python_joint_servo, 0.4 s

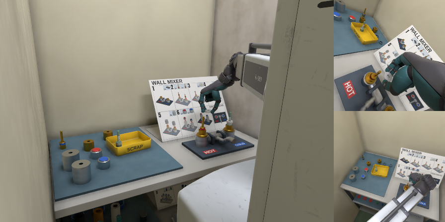R joints 27 91 90 33 -73 -64, 642 -191 167, 0 0 -100, 85 53 0, 22, tips 15 30 121, 23 68 123, 6 66 123, -8 29 69, -17 31 61. Torso joints 699. Base. Camera -147 353 433, 88 -39 -28, -40 -92 2
arm.servo_j([0.478, 1.585, 0.090, 0.569, -1.270, -1.120])
arm.gripper.move(0.022)
arm.move_thumb(0.015, 0.030, 0.121)
arm.move_index(0.023, 0.068, 0.123)
arm.move_middle(0.006, 0.066, 0.123)
arm.move_ring(-0.008, 0.029, 0.069)
arm.move_little(-0.017, 0.031, 0.061)
torso.move(0.699)
base.move(0.000, 0.000, 0.000)

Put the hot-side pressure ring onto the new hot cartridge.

arm.servo_j([0.440, 1.578, 0.077, 0.565, -1.244, -1.091])
arm.gripper.move(0.008)
arm.move_thumb(0.016, 0.032, 0.120)
arm.move_index(0.023, 0.069, 0.123)
arm.move_middle(0.006, 0.062, 0.122)
arm.move_ring(-0.008, 0.029, 0.067)
arm.move_little(-0.016, 0.031, 0.062)
